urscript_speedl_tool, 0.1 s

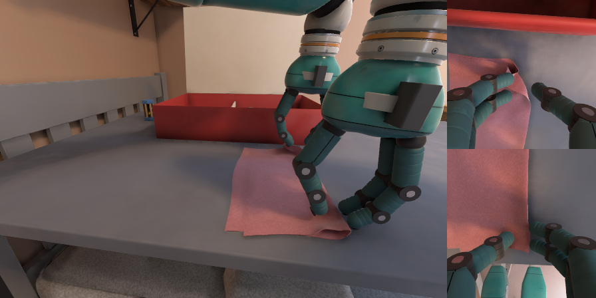R 126 140 179, -11 99 2, 98 11 -15, 17, tips 0 -18 146, 12 17 147, -12 17 147. L 150 125 369, -5 100 4, 99 5 -12, 21, tips 0 20 145, 12 -17 147, -12 -19 146. Base. Head 8 22. Camera 965, 0 37 93, 100 0 0

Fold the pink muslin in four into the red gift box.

speedl(in_tool([-0.001, 0.039, -0.016, -0.09, 0.02, 0.08]), a=5) # right
rq_move(215) # right
set_thumb([0.000, 0.000, 0.000]) # right
set_index([0.000, 0.000, 0.000]) # right
set_middle([0.000, 0.000, 0.000]) # right
speedl(in_tool([-0.010, -0.019, -0.046, -0.10, -0.02, -0.38]), a=5) # left
rq_move(213) # left
set_thumb([0.000, 0.000, 0.000]) # left
set_index([0.000, 0.000, 0.000]) # left
set_middle([0.000, 0.000, 0.000]) # left
set_base([0.000, 0.000, 0.00])
set_head([0.00, 0.00])
